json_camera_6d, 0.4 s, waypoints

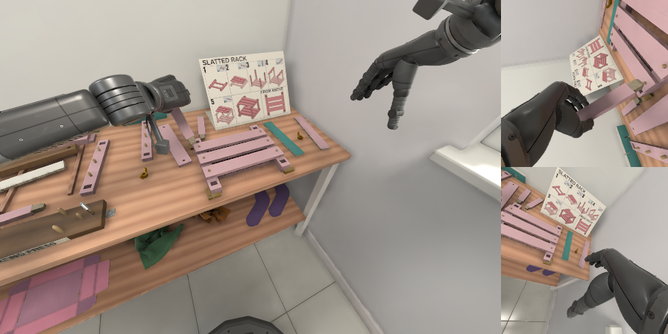R 252 -122 374, -3 70 71, -17 -71 69, 96, tips 15 -12 123, 21 106 124, 4 106 125, -13 107 122, -28 104 102. L -229 -181 533, -47 -14 87, -79 49 -35, 24, tips 15 -28 124, 21 -67 125, 4 -67 125, -13 -66 122, -28 -64 109. Base. Camera 1262, 3 -70 -71
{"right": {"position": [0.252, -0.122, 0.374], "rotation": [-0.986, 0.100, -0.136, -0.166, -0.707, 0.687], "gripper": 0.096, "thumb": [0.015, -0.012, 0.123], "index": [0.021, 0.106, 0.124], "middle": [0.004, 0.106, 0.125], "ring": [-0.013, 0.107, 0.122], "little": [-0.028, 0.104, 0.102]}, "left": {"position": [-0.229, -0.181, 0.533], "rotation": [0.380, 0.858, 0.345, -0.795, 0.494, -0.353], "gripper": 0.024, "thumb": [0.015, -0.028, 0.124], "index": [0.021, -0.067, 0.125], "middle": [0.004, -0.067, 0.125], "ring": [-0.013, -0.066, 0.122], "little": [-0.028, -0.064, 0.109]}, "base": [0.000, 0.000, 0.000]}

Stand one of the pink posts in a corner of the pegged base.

{"right": {"position": [0.252, -0.122, 0.374], "rotation": [-0.986, 0.098, -0.136, -0.166, -0.705, 0.690], "gripper": 0.096, "thumb": [0.015, -0.012, 0.123], "index": [0.021, 0.106, 0.124], "middle": [0.004, 0.106, 0.125], "ring": [-0.013, 0.107, 0.122], "little": [-0.028, 0.104, 0.102]}, "left": {"position": [-0.209, -0.202, 0.582], "rotation": [0.116, 0.854, 0.508, -0.885, 0.321, -0.337], "gripper": 0.010, "thumb": [0.015, -0.050, 0.117], "index": [0.020, -0.053, 0.121], "middle": [0.004, -0.061, 0.123], "ring": [-0.013, -0.063, 0.121], "little": [-0.027, -0.064, 0.109]}, "base": [0.001, 0.000, 0.000]}
